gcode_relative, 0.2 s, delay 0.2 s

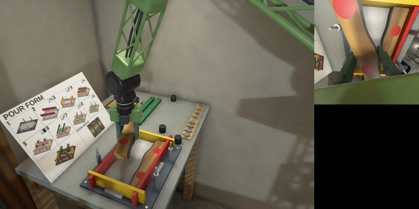R 885 125 123, 0 0 -100, -71 -71 0, 56. Base. Camera 308 463 663, 66 -55 -51, -65 -76 0

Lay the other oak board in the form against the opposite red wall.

G91 G1 X-5.1 Y8.3 Z-17.9 A-0.2 B0.0 C-4.1 S46.0
